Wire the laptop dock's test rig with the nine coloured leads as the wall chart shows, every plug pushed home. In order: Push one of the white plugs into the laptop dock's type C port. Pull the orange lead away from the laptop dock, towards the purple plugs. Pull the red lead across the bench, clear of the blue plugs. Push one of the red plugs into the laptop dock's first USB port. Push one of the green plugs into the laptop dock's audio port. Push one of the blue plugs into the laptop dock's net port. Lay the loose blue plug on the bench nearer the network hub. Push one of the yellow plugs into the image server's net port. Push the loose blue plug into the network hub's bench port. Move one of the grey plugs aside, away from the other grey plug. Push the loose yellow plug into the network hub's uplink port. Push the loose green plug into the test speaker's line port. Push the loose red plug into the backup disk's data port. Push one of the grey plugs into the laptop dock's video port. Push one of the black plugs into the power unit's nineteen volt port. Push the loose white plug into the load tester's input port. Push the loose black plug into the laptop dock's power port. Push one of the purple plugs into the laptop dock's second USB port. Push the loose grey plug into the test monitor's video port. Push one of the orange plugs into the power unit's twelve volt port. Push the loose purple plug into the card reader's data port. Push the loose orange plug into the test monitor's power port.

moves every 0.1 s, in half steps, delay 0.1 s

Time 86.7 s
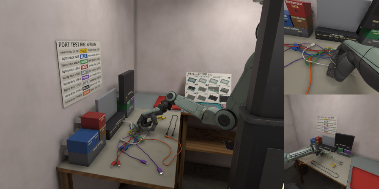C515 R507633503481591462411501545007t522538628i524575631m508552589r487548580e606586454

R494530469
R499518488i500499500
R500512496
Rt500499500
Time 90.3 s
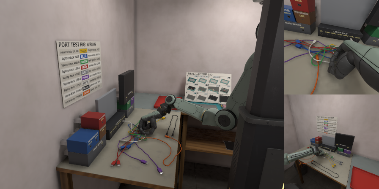C515 R509636508482591462410501543000t522548630i525563632m508554576r487551568e606585456

R513490545
R520486563500498500500
R525484577
R529484589
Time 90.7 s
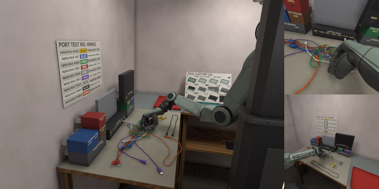C515 R514633522482591461409500542000t522548630i525563632m508554576r487552568e603582464

R529490594t501507496
R526492590
R523494578
R518496563
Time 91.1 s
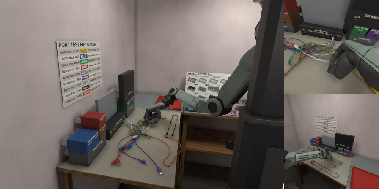C515 R519631539482590461409500542000t522548630i525563632m508554576r487552568e601575478

R516496548
R512496533502500501500
R506498520
hold
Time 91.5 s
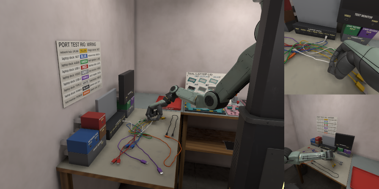C515 R521631547482590461409500542000t522548630i525563632m508554576r487552568e600571485

R501500503
R500500500
hold
hold
R504492502
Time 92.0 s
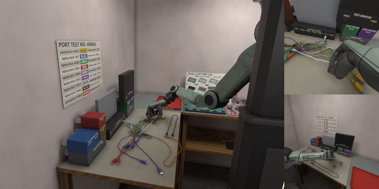C515 R521631548482591462409500542000t522548630i525563632m508554576r487552568e600571485

R505480502
R511462505
R515444505
R517430496
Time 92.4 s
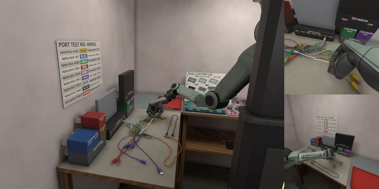C515 R524621548482591462409500542000t522548630i525563632m508554576r487552568e601572484

R516422483
R512416464496500500500
R508414442493498501500
R505412430493498501500
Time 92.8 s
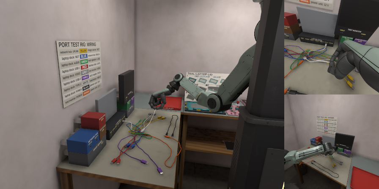C515 R526604541481590461410500543000t522548630i525563632m508554576r487552568e603575480

R503416423493498501500
R503432418
R502452416496496500500
R503474418496494500500
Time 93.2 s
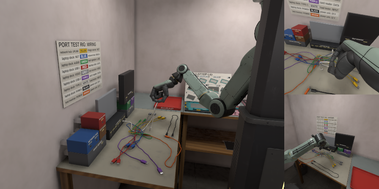C515 R527588521481589459409500542000t522548630i525563632m508554576r487552568e605580472

R504492425497494501500
R507512450498494499500
R508530482498494499500
R512554516501494498500
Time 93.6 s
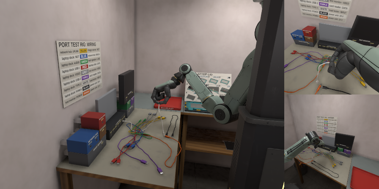C515 R529591512483589458408500538000t522548630i525563632m508554576r487552568e607583464

R517574545503496499500
R523586562503496499500
R528588571
R529586578503500499500
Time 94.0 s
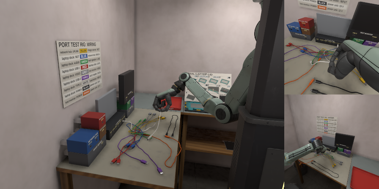C515 R533609525485590458406500535000t522548630i525563632m508554576r487552568e609582468

R530584581504500500500
R527576577
R525568572505502498500
R523554562
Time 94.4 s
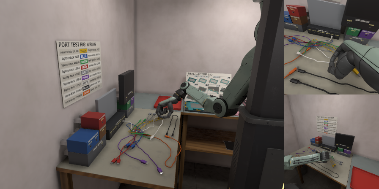C515 R539626542485590459406500535000t522548630i525563632m508554576r487552568e609577478

R517542551
R511528535
R508516521
R504506511
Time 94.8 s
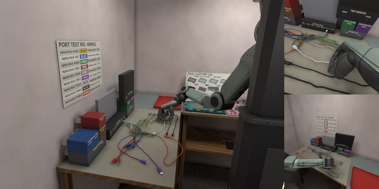C515 R542633550485590460407500536000t522548630i525563632m508554576r487552568e609573486

hold
hold
R508500501500502500500
R516500507500506500500
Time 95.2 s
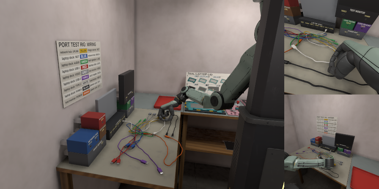C515 R543633551485591461407500536000t522548630i525563632m508554576r487552568e609573485

R531498514500510500500
R547494518500514500500
R558494521500518500500
R556496518500518500500
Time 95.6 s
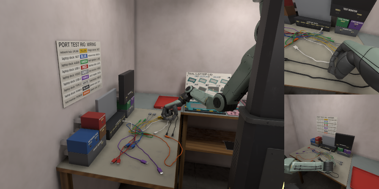C515 R552633554481591463411500546000t522548630i525563632m508554576r487552568e614576483

R530498502500512500500
R499500482
R473502471
R462506468
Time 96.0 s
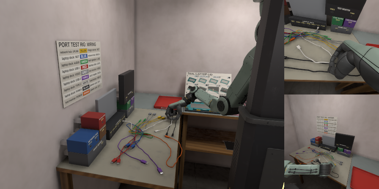C515 R554632552479591464414500551000t522548630i525563632m508554576r487552568e615579478

R460510472500496500500
R461510474
R470508483499498502500
R482504490499498502500
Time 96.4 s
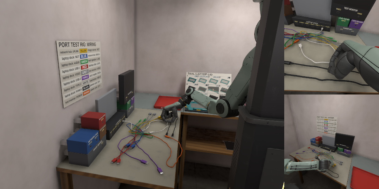C515 R545635546479591463413500549000t522548630i525563632m508554576r487552568e613580475

R493500497
hold
hold
hold
hold
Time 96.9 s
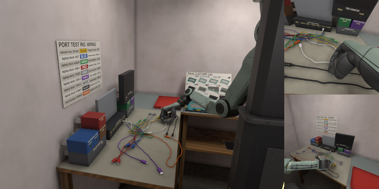C515 R545635546479591463412500548000t522548630i525563632m508554576r487552568e613580475

Rt500506497i501494496m500500501r500499501
R501500498t500500498i500501498m500500502r500498505
Rt500494499i499508499m500499507r500499507
Rt500491499i499510499m500498512r500498509
Rr500498507
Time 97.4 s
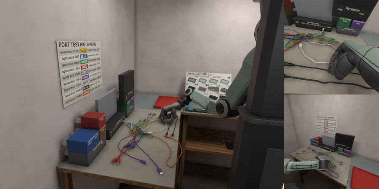C515 R545635546479591463412500548000t522543628i524570631m508552583r487550575e613580475

Rt500496500m499500506
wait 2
Rm500500501
hold
R500498500
R499494497
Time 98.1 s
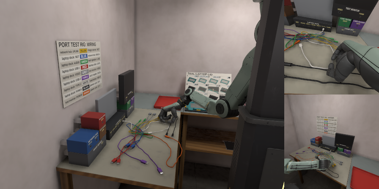C515 R545635546479591463412500548005t522539628i524574631m508552590r487548579e613580475

R486484483
R465470461
R447462437501500498500
R434462421502502496500
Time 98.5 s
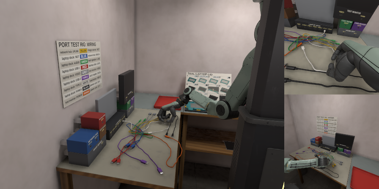C515 R539630540479591463412500548005t522539628i524574631m508552590r487548579e611582469

R428468411503502497500
R427476407504502500500
R428482405504502500500
R428490405503502497500
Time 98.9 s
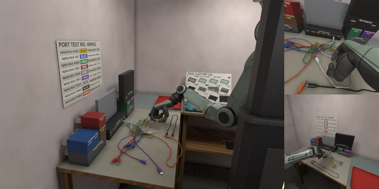C515 R522623518481593467414500550005t522539628i524574631m508552590r487548579e610586456

R429496403503500497500
R430502401505500498500
R432508400508500497500
R432514400506500496500
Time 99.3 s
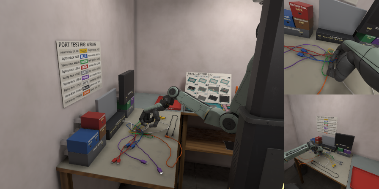C515 R508623499484594471414501551005t522539628i524574631m508552590r487548579e608588447

R434520401505502498500
R436526402507502499500
R437532405508500497500
R440536408505500498500
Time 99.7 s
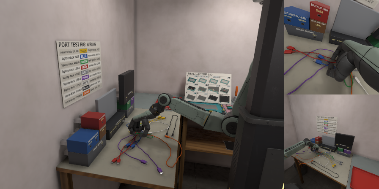C515 R493628477486596477414501552005t522539628i524574631m508552590r487548579e605588441

R452536424503500499500
R471534452
R486524476
R494512493
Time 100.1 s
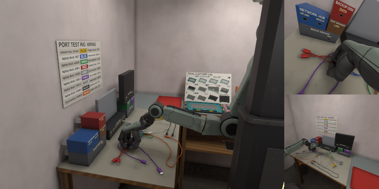C515 R484636463488597479414501551005t522539628i524574631m508552590r487548579e602587439

R498504499502500501500
R500502500
Ri500499500
hold
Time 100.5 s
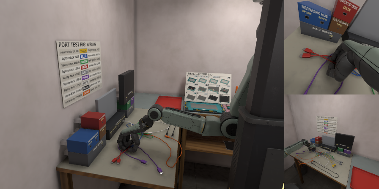C515 R484637463488597480414500552005t522539628i524574630m508552590r487548579e602587439

hold
hold
Rt500503500i500497500
R501502503498498499500t500505500i501495500
hold
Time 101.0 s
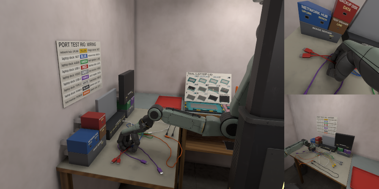C515 R484637463488597479414500551001t522541628i524571631m508552590r487548579e601587439

R502500501500500500500t500503500i501495500
Rt500502500i500495500
Rt500503500i500495500
R500494500t500503500i501495499
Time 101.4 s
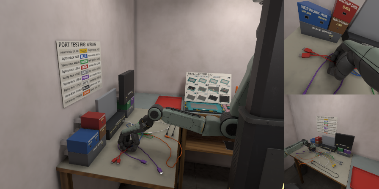C515 R484637463488597479414500551000t522545629i525566631m508552590r487548579e602587439

R500486500t500504500i501494499
R500476500t500504500
R500470500t500500499i500498499
R500480500t500503498i500496497m500500499
